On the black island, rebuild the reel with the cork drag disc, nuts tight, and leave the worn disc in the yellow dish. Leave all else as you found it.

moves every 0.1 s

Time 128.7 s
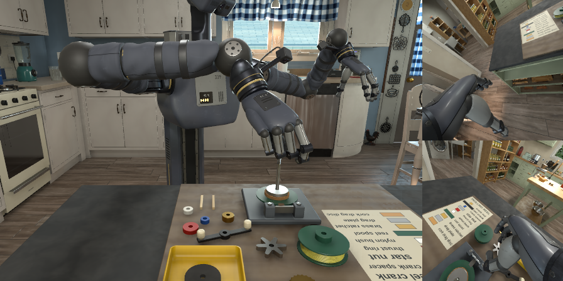C516 R536547373527596511534501406029t515517609i516577608m506543574r490540565l479539559e434505404 L625534501500600500450500586096t515512623i521394624m504394625r487393622l472396602e612537583

R497517449499509500500r500500501l500500501e512509497
R497521451499510500500t500499499e514511497
R497524453500510500500e514512498
R497529455499510500500e517515498
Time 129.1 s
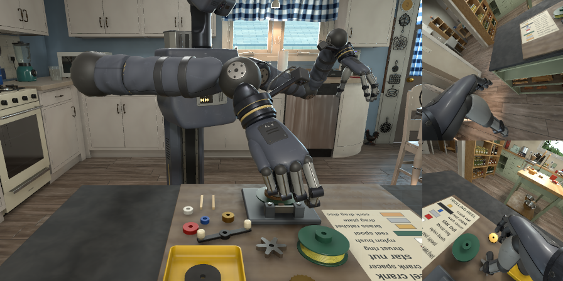C516 R535557352528596507520501402030t516516607i516578607m506544574r490540566l478539559e440509403 L625534501500600500450500586096t515512623i521394624m504394625r487393622l472396602e612537583

R497533458499510500500e520517498
R498539465499510500500e520519499
R499541473499509500500e520519500
R500533484499509500500e515516501
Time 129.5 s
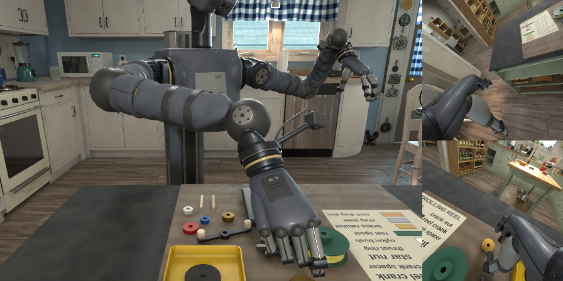C516 R534573337529596502506501400030t516516607i516578607m506544574r490540566l478539559e448517402 L625534500500600500450500586096t515512623i521394624m504394625r487393622l472396602e612537583

R500522494499509499500e510510500
R500512499500506500500
R500505500500502500500
R500502500
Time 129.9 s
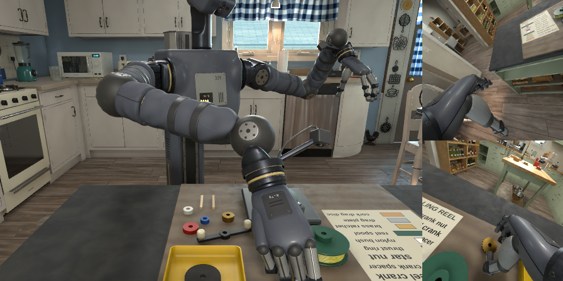C516 R534578336529596500499500400030t516516607i516578607m506544574r490540566l478539559e451520403 L625534501500600500450500586096t515512623i521394624m504394625r487393622l472396602e612537583

hold
hold
hold
R500507501
R500514500
